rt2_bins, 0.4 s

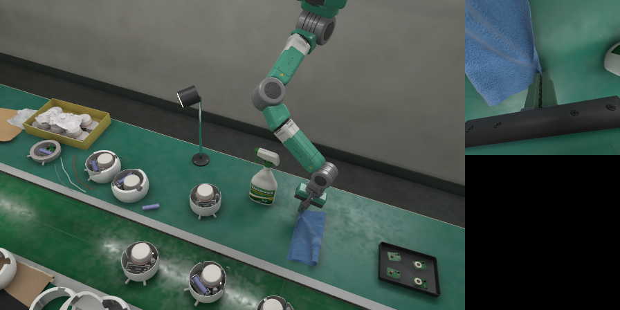R 441 154 22, 1 -17 -99, 3 -98 17, 2. Base. Camera 1327 122 1140, -67 -21 -71, -35 93 6

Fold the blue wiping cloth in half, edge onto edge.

0 128 128 127 128 128 128 255 128 128 128
